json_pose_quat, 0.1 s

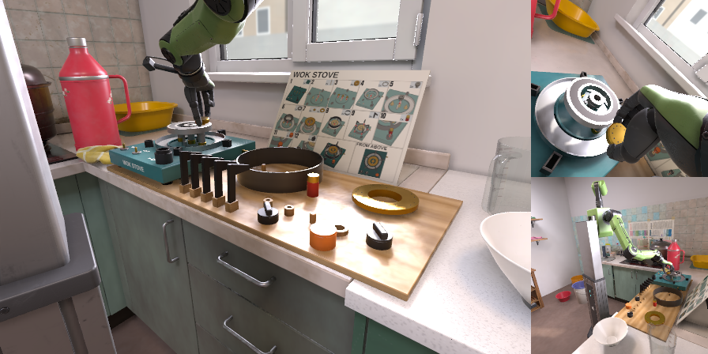R 421 -461 951, 6 -11 -99, 77 -63 11, 33, tips 15 22 124, 23 69 125, 6 70 125, -11 43 56. Base. Camera -389 -131 1097, 78 -52 -35, -56 -83 -2
{"arm": {"position": [0.421, -0.461, 0.951], "rotation": [0.061, 0.902, 0.427, 0.005], "gripper": 0.033, "thumb": [0.015, 0.022, 0.124], "index": [0.023, 0.069, 0.125], "middle": [0.006, 0.070, 0.125], "ring": [-0.011, 0.043, 0.056]}, "base": [0.000, 0.000, 0.000]}

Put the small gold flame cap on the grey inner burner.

{"arm": {"position": [0.473, -0.462, 0.958], "rotation": [0.039, 0.922, 0.384, 0.001], "gripper": 0.018, "thumb": [0.017, 0.039, 0.120], "index": [0.023, 0.062, 0.124], "middle": [0.006, 0.062, 0.122], "ring": [-0.011, 0.044, 0.056]}}
